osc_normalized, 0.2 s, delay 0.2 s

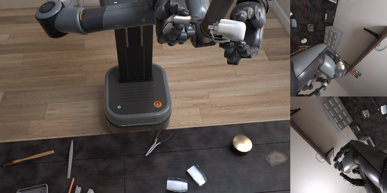R 685 60 509, 72 21 66, 69 -9 -72, 1, tips 16 34 123, 25 58 125, 6 45 63, -14 43 56. L 742 147 519, 57 -62 55, -62 11 77, 28, tips 17 -21 124, 25 -64 125, 6 -67 124, -14 -43 57. Camera 1082 -44 806, -61 6 -79, 9 100 0

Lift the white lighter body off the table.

[0.000, 0.000, 0.000, 0.000, 0.000, 0.000, 0.99, 0.000, 0.000, 0.000, 0.000, 0.000, 0.000, 0.000, 0.000, 0.000, 0.000, 0.000, 0.000, 0.000, 0.000, 0.000, 0.000, 0.000, 0.000, 0.74, 0.000, 0.000, 0.000, 0.000, 0.000, 0.000, 0.000, 0.000, 0.000, 0.000, 0.000, 0.000]
